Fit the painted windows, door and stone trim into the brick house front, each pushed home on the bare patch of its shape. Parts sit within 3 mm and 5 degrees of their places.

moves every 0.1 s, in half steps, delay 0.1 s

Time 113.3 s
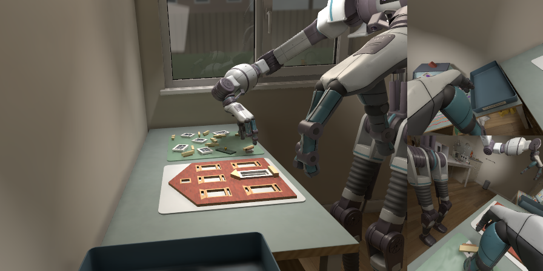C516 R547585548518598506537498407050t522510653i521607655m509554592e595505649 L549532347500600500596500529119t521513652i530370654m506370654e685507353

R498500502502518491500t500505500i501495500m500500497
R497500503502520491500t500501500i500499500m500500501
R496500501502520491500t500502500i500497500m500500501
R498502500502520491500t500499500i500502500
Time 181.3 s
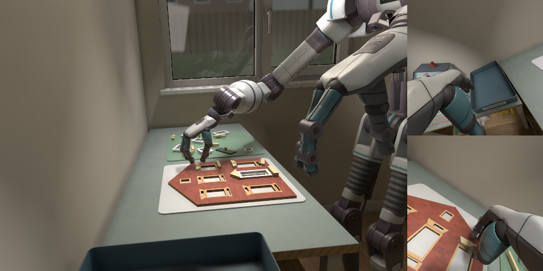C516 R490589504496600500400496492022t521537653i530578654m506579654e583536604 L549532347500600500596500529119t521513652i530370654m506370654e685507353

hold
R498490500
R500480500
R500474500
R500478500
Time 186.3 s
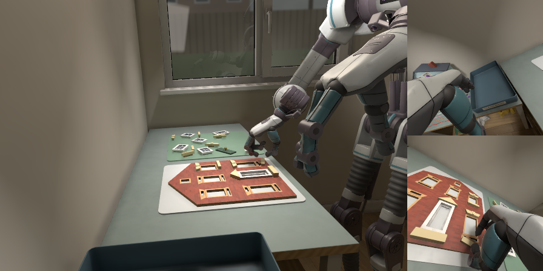C516 R554593509500600500402500522011t524536633i526580635m508554593e612549615 L549532347500600500596500529119t521513652i530370654m506370654e685507353

R500512498
R500512500500502500500
R500512500
R500512500
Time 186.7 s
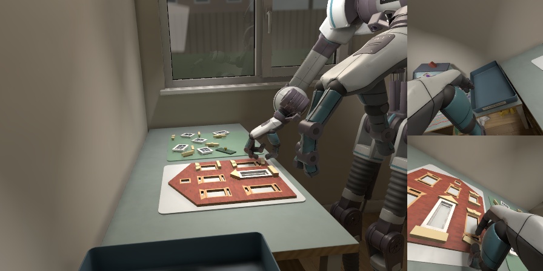C516 R554595509500600500403500523011t524536633i526580635m508554593e612550614 L549532347500600500596500529119t521513652i530370654m506370654e685507353

R500512500
R500512500
R500512500
R500512500
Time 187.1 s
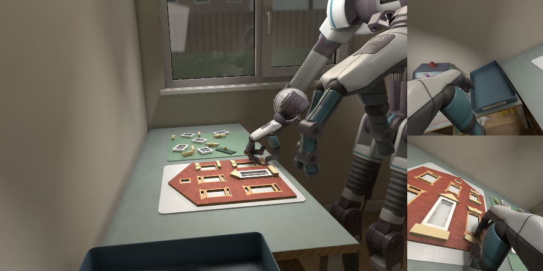C516 R554598508500600500403500523011t524536633i526580635m508554593e613550614 L549532347500600500596500529119t521513652i530370654m506370654e685507353

R500510500
R500508500
R500506500
R500500500i500501501
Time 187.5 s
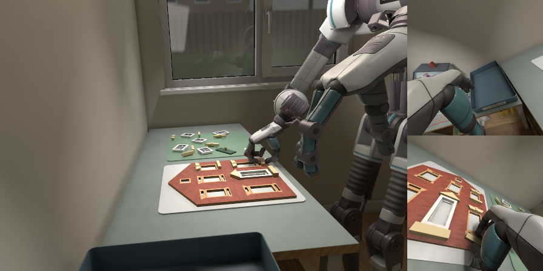C516 R554600508500600500403500523011t524536633i526580635m508554593e614551614 L549532347500600500596500529119t521513652i530370654m506370654e685507353

R500498500
hold
hold
hold
Ri499501500
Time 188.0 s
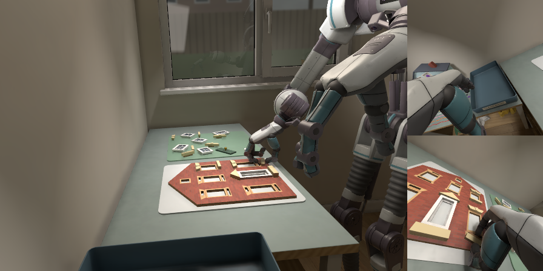C516 R554599508500600500403500523012t524536633i526581635m508554593e614551614 L549532347500600500596500529119t521513652i530370654m506370654e685507353

Rt500501500i500498500
Rt500505500i500495500
hold
Ri501495500
Rt500498499i500499499
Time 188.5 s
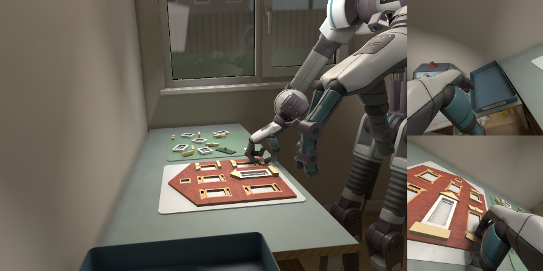C516 R554599508500600500403500523007t524539634i526577636m508554593e614551614 L549532347500600500596500529119t521513652i530370654m506370654e685507353

Rt500500498i500497498m500500497
Rt500501498m500499496
Rt500503499i500497499
Rm500500496
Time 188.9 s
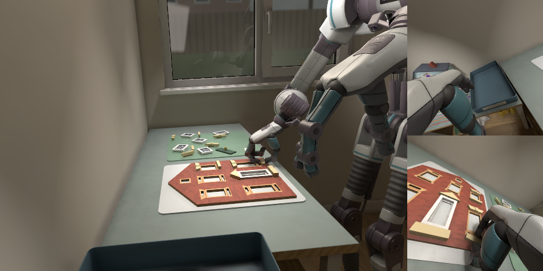C516 R554599508500600500403500523006t524538632i527576635m508554590e614551614 L549532347500600500596500529119t521513652i530370654m506370654e685507353

R500502500m500500496
Rm500500496
Rt501503500i501497500m500500496
Rm500500496
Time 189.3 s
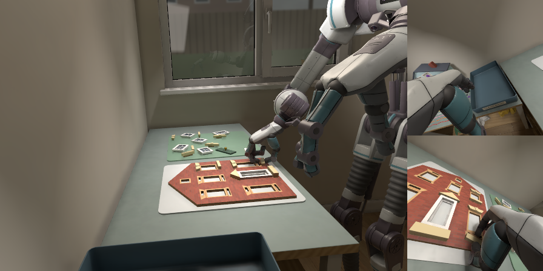C516 R554599508500600500403500523006t524539632i527576635m509554585e614551614 L549532347500600500596500529119t521513652i530370654m506370654e685507353

hold
Ri500497499m500501498
R500502500
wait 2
R500484500
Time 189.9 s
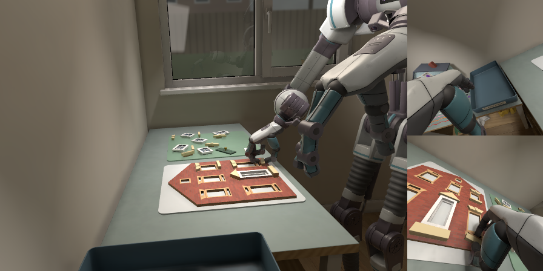C516 R554599508500600500403500523006t524539633i527575635m509555581e614551614 L549532347500600500596500529119t521513652i530370654m506370654e685507353

R499468506
R495462526
R491468551500502498500
R487480572500504498500e504462565
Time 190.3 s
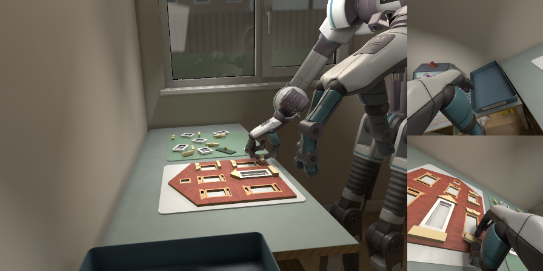C516 R554594510500600500403500523006t525539633i526575635m509555581e613549616 L549532346500600500596500529119t521513652i530370654m506370654e685507353

R487490587e509452576
R486498593500504500500e512446581
R483500592500504500500
R483502592500504500500
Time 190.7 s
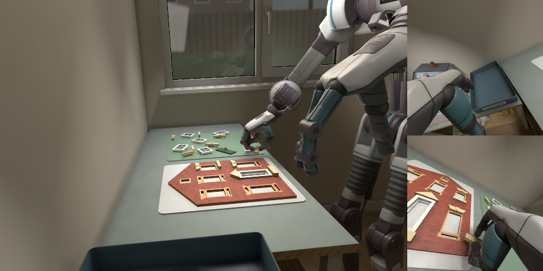C516 R551591527500600500403500525006t525539633i526575636m509555581e615540630 L549532347500600500596500529119t521513652i530370654m506370654e685507353

R485504589500504500500
R487510579500504500500e513444561
R491516561
R494520536
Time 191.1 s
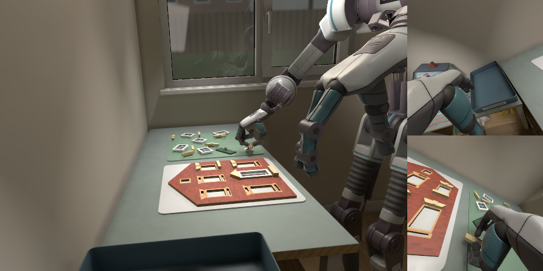C516 R548593545500600499404500528006t525539633i526575636m509555581e619529645 L549532347500600500596500529119t521513652i530370654m506370654e685507353

R498520517
R499512504
hold
hold
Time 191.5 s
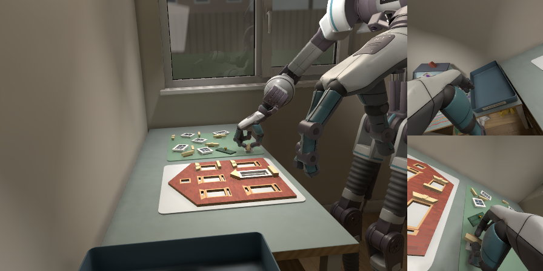C516 R547596550500600499404500528006t525539633i526575636m509555581e620526648 L549532347500600500596500529119t521513652i530370654m506370654e685507353

hold
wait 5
R500498498
hold
R500498500
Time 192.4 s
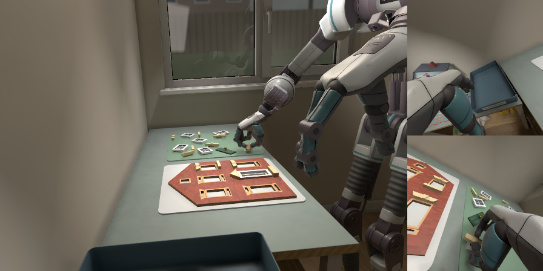C516 R547596550500600500404500528006t525539633i526575636m509555581e620526648 L549532347500600500596500529119t521513652i530370654m506370654e685507353

hold
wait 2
R498504500
R498508502502502500500
R500510502
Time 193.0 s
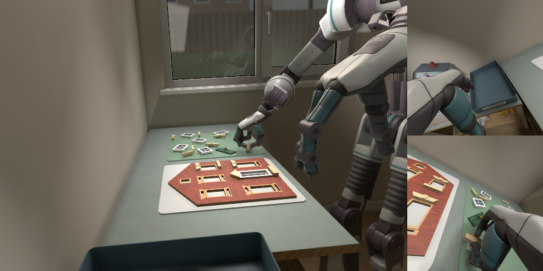C516 R547596550500600500404500528006t525539633i526575636m509555581e620526648 L549532347500600500596500529119t521513652i530370654m506370654e685507353

R500508500
R500506500
R500500500
R500498500
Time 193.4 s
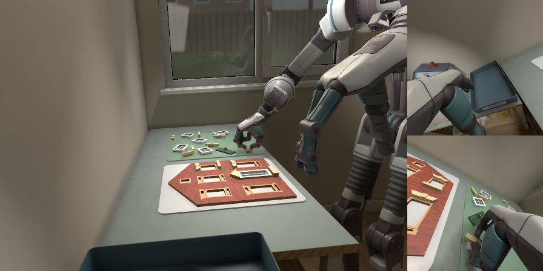C516 R547597550500600500404500529006t525539633i527575635m509555581e621527647 L549532347500600500596500529119t521513652i530370654m506370654e685507353

hold
hold
hold
hold
R500498500
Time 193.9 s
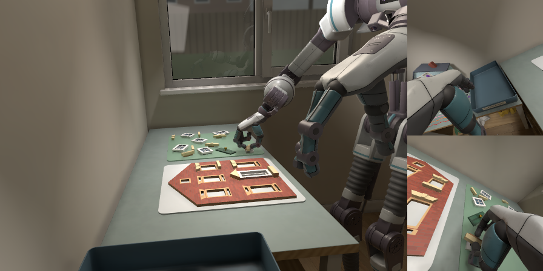C516 R547597550500600500404500529006t525539633i526575635m509555581e620527647 L549532347500600500596500529119t521513652i530370654m506370654e685507353

R500496500t500501500i500499500
Rt500499500i500501500
hold
Rt500498500i500501500
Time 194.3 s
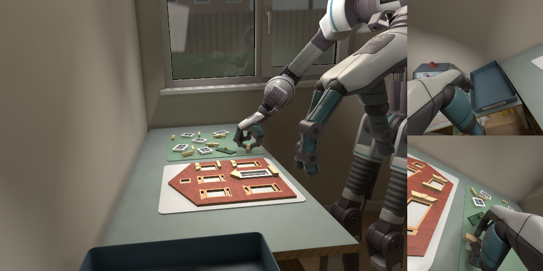C516 R547596550500600500404500529007t525539633i526576636m509555581e620527647 L549532347500600500596500529119t521513652i530370654m506370654e685507353

Rt500498500i500503500m500500501
Rt500495500i499506500m500499506
Ri499506500m500500507
R500494500m500500507
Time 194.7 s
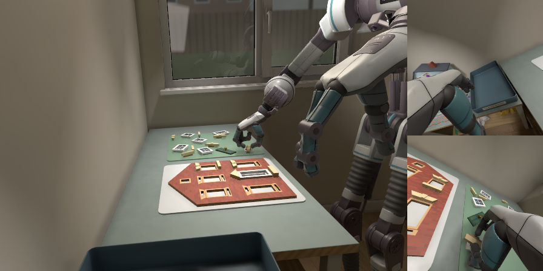C516 R547596550500600500404500529013t525534633i526581636m509554586e620527647 L549532347500600500596500529119t521513652i530370654m506370654e685507353

R500488500m500500506
R500474500
R500462500
R500454500m500500501
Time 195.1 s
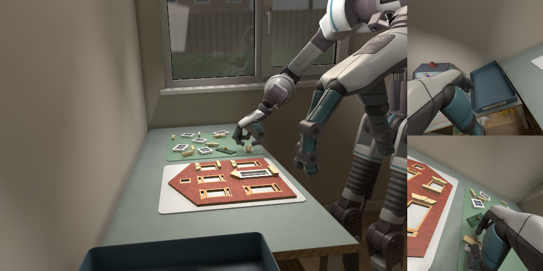C516 R547593550500600500404500529015t525533633i526583636m509554592e620526648 L549532347500600500596500529119t521513652i530370654m506370654e685507353

R500456500
R500470500
R500488500500500500500
hold
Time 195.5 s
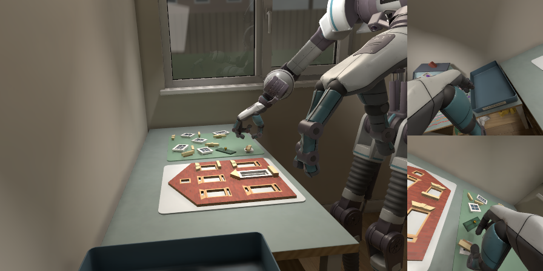C516 R547585550500600500404500529015t525533633i526583636m509554592e619524649 L549532347500600500596500529119t521513652i530370654m506370654e685507353

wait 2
Rt500499501i500502502
Rt500492510i498511511
Rt500476519i496528518
Rt499464518i496539514
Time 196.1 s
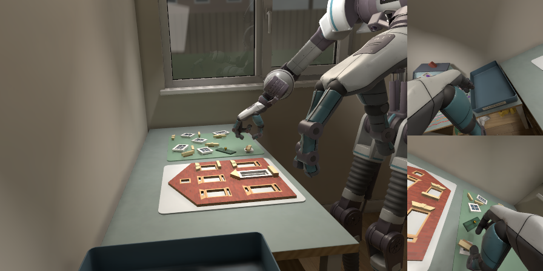C516 R547585550500600500404500529023t525528639i524590644m509554592e619524649 L549532347500600500596500529119t521513652i530370654m506370654e685507353

Rt499466509i498532505
Rt498476500i501515500
Rt498488498i501506499
hold
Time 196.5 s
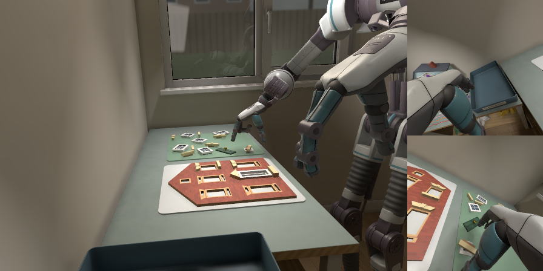C516 R547586550500600500404500529081t523490653i522627653m509554593e619524649 L549532347500600500596500529119t521513652i530370654m506370654e685507353

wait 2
R500496500502496500500
R500494498504490499500t500501500i500498500
R500494498510480498500t500505501i500495501
R502498498514474499500t500508501i500493501
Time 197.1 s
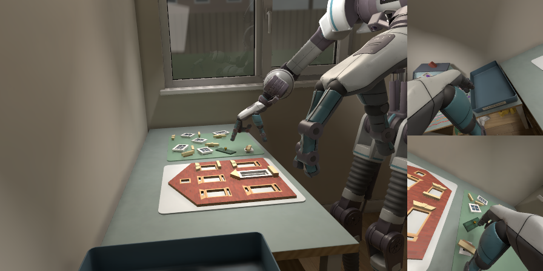C516 R547585550500600502403500526084t522487652i522628653m509554593e618523649 L549532347500600500596500529119t521513652i530370654m506370654e685507353

R502500498514474499500t499510501i499491501
R502500498510478500500t499510501i499490501e485482505
R502500498508480498500t500511500i500489500
R502500498510480500500t500511500i500489500
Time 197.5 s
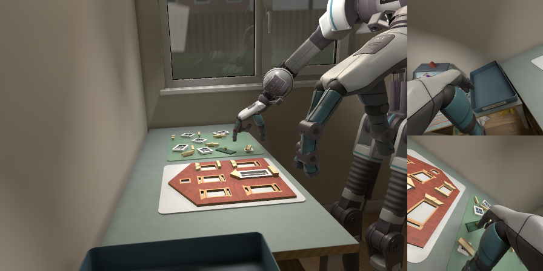C516 R547585550500599511400499509068t521497653i521618655m509554593e615520650 L549532347500600500596500529119t521513652i530370654m506370654e685507353

R502502498510480500500t500510500i500489500
R502502498510480500500t500504500i500495500
R502500498508480500500t500503500i500496500
R502500498509480502500t500503500
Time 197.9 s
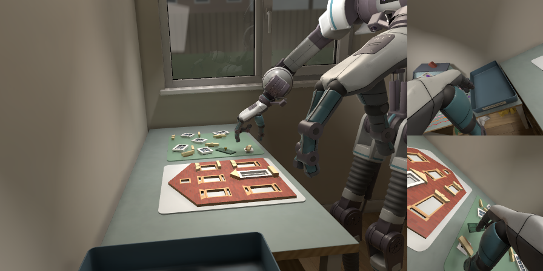C516 R548585550498598518400499494050t521509653i521605655m509554593e613518651 L549532347500600500596500529119t521513652i530370654m506370654e685507353

R502500498511480502500t500503500i500499500
R503500497511480502500i500496500m500500499
R503500497509480502500t500500499i500499500m500500501
R502500498509480502500t500501500i500501500
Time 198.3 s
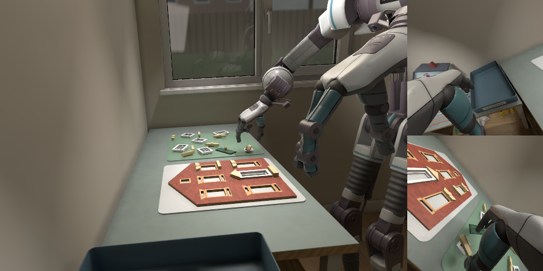C516 R548585549494597524402499480047t521512653i521603655m509554592e612516652 L549532347500600500596500529119t521513652i530370654m506370654e685507353

R502500498509480502500i500502500m500500501
R503502497509480504500
R503500497509480504500
R502500498509480504500
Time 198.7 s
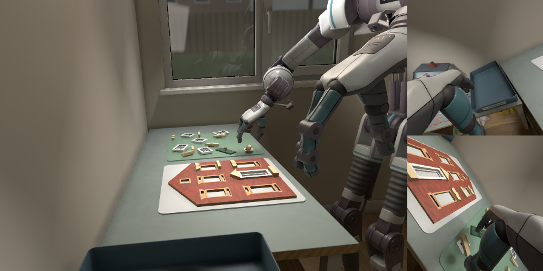C516 R548585549488595529406499466046t521513653i521603655m508554593e611514653 L549532347500600500596500529119t521513652i530370654m506370654e685507353

R502500500509480504500
R504502499509480504500
R504500499507480505500
R504502499507480505500e495484507
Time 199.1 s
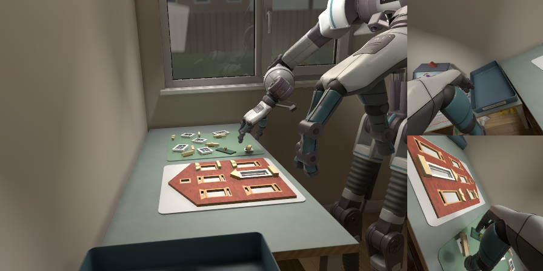C516 R548585549481592534412499453046t522513653i521603655m508554593e611512654 L549532347500600500596500529119t521513652i530370654m506370654e685507353

R504502499508480507500
R502502498508480507500
R502500500508480507500
R502500500508480507500
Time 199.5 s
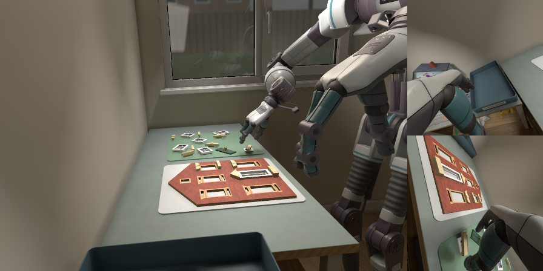C516 R549585548472589535419498441046t522513653i521603655m508554593e611510655 L549532347500600500596500529119t521513652i530370654m506370654e685507353

R504502499508480507500
R504502499508480507500
R504502499508480507500
R504502501506480507500
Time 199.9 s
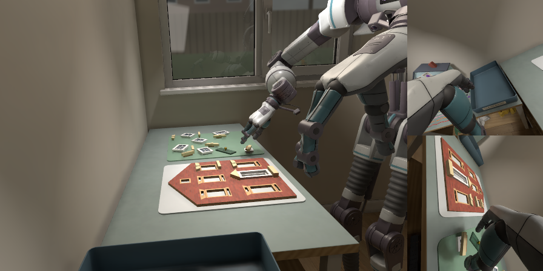C516 R549585548463586536429498430046t522513653i521603655m508554593e611507657 L549532347500600500596500529119t521513652i530370654m506370654e685507353

R504502501506480507500
R502502502506480509500
R504502499506480509500
R504504501506480507500
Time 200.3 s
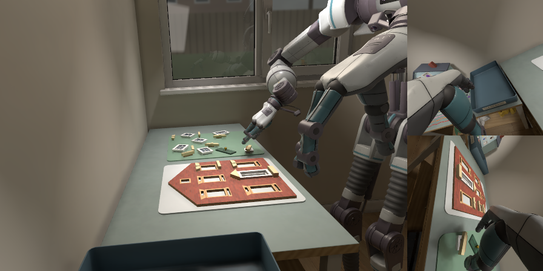C516 R549585548453582534440498420046t522513653i521603655m508554593e612504659 L549532347500600500596500529119t521513652i530370654m506370654e685507353

R504504501504480507500
R502504502504480509500
R502504502504480509500
R502502502504480509500
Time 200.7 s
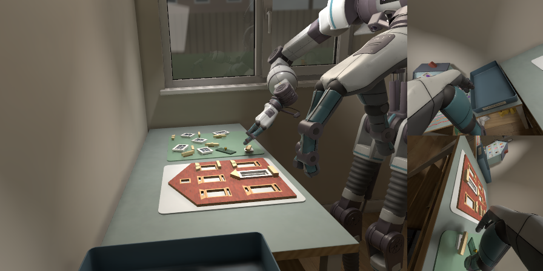C516 R549585548444578529451498413046t522513653i521603655m509554593e613501661 L549532347500600500596500529119t521513652i530370654m506370654e685507353

R504504501504478509500
R504506499505476511500
R502510502502482508500
R502510502501488504500
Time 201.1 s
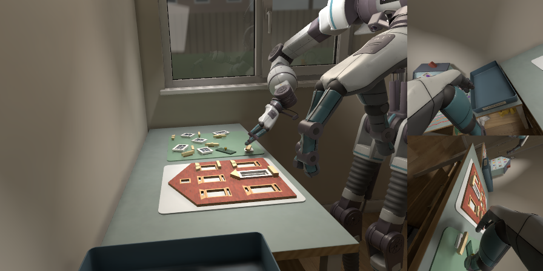C516 R550586548435572523466498406046t522513653i521603655m508554593e614497663 L549532347500600500596500529119t521513652i530370654m506370654e685507353

R500508500
hold
hold
hold
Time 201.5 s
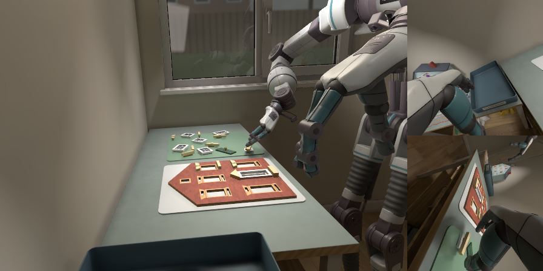C516 R550588548432571519471498404046t522513653i521603655m508554593e615497664 L549532347500600500596500529119t521513652i530370654m506370654e685507353

hold
R498512500500502500500e497508495
R498526500500504500500e498518490
R498532500e502522489
R500528500e502518491
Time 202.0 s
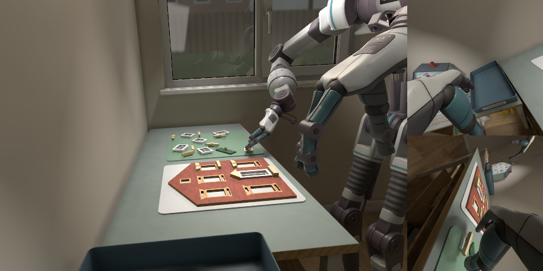C516 R549591548433571521469498405046t521513653i521603655m508554593e614498663 L549532347500600500596500529119t521513652i530370654m506370654e685507353

R502522500
R502514500t500502500i500498500
R498506500t500505500i500495500
Ri500495500
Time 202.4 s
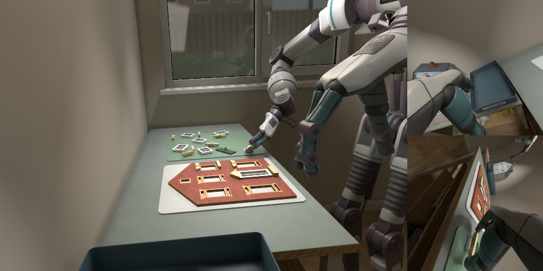C516 R549595548433571521469498405045t522513653i521602655m509554593e615501662 L549532347500600500596500529119t521513652i530370654m506370654e685507353

R500502500t500504500i500495500
Rt500504500i500495500
Rt500504500i500495500
Rt500502500i500498500m500500499
Rt500504500i501496500m500500496
hold
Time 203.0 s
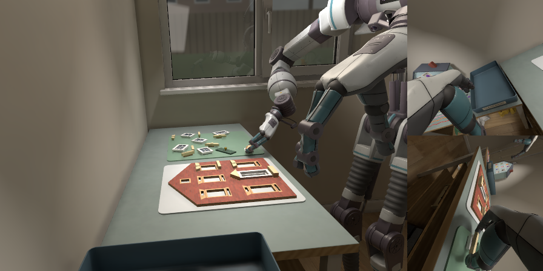C516 R549595548433571521469498405038t521517654i521597655m509554593e615501662 L549532347500600500596500529119t521513652i530370654m506370654e685507353

Rt501505499i501495499m500500496
Rt501505499m500500496
Rm500500496
Ri500495500m500500496
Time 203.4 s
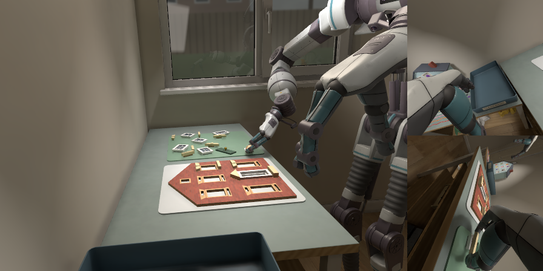C516 R549595548433571521469498405037t522518653i522596654m509554588e615501662 L549532347500600500596500529119t521513652i530370654m506370654e685507353

R500498500
R500492500
R498484502500500498500
R496474509497500486500
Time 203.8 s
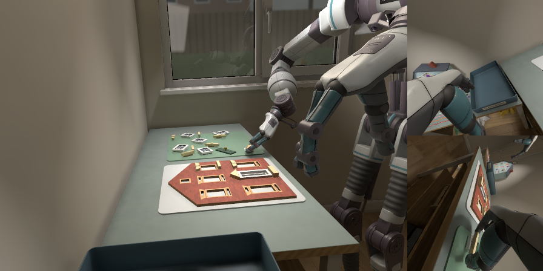C516 R549594548433571521469498405037t522518653i521597655m509554584e615501662 L549532347500600500596500529119t521513652i530370654m506370654e685507353

R491464516492500471500
R488466521488502464500
R487476523487502460500
R489490525487502460500
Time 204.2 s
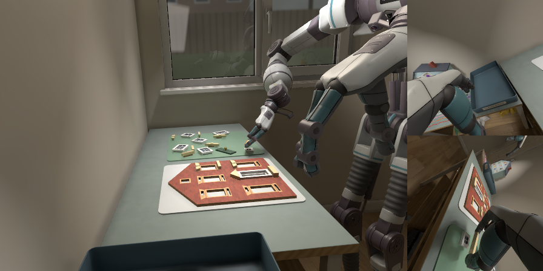C516 R548589551445581517468499405037t522518653i521596655m509554584e612490665 L549532347500600500596500529119t521513652i530370654m506370654e685507353

R487492525487502462500
R487496523485502462500
R486496521486502464500
R486498520486502466500
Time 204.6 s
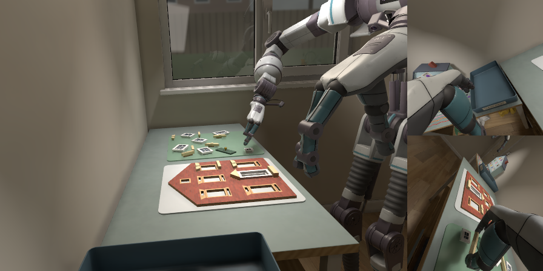C516 R547588556472595509467498406037t522518653i521596655m509554584e609478667 L549532347500600500596500529119t521513652i530370654m506370654e685507353

R488498519489502470500
R488498521490504472500
R490500521490504472500
R490500519489502470500
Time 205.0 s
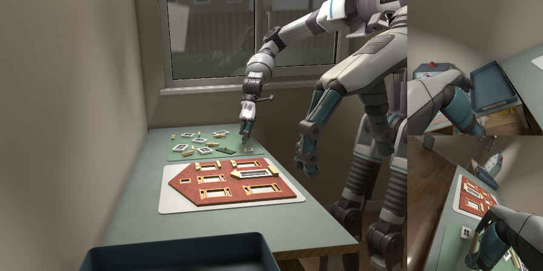C516 R546587559489599502465498406037t522518653i521596655m509554584e607474667 L549532347500600500596500529119t521513652i530370654m506370654e685507353

R488502519489502468500
R488502521488502464500
R489502523485502462500
R487502523485504462500e494526491
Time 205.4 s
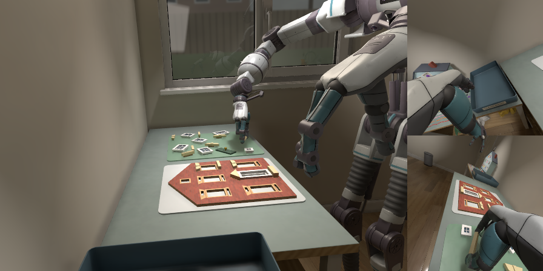C516 R545588563512599494463499407037t522518653i521596655m509554584e605474666 L549532347500600500596500529119t521513652i530370654m506370654e685507353

R487502523485504462500
R489504523485502462500
R487504523484502463500
R488506521484502463500
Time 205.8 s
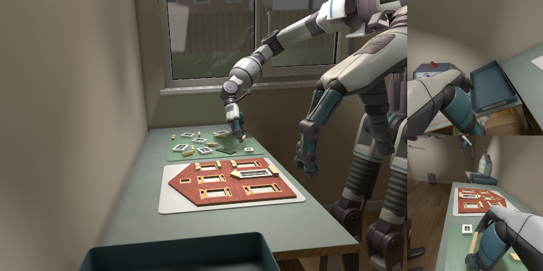C516 R543588567537592483461499408037t522518653i521596655m509554584e603480664 L549532347500600500596500529119t521513652i530370654m506370654e685507353

R489512523486504464500
R489522523486504464500
R492532520489502470500
R494536511492500481500
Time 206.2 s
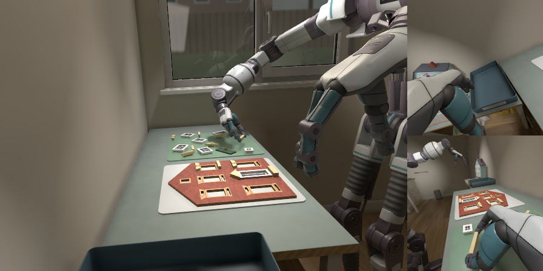C516 R542589571558577472459498409037t522518653i521596655m509554584e599489659 L549532347500600500596500529119t521513652i530370654m506370654e685507353

R497528505498500492500
hold
hold
hold
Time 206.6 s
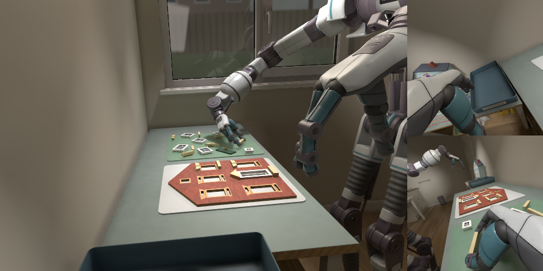C516 R541594573564570470458499409037t522518653i521596655m509554584e597495655 L549532347500600500596500529119t521513652i530370654m506370654e685507353

R500502500500500500500
hold
hold
R500502500t499505500m500501499
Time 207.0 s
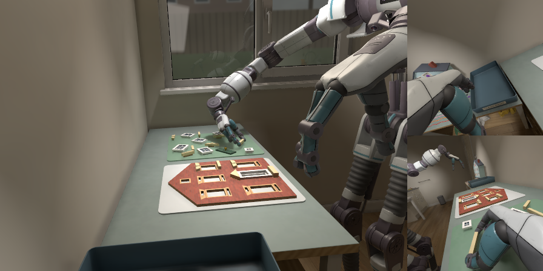C516 R541594573564570470458499409037t522518653i521596655m509554584e597495655 L549532347500600500596500529119t521513652i530370654m506370654e685507353

R502506498499498496500
R503510497
R502510498
R500506500
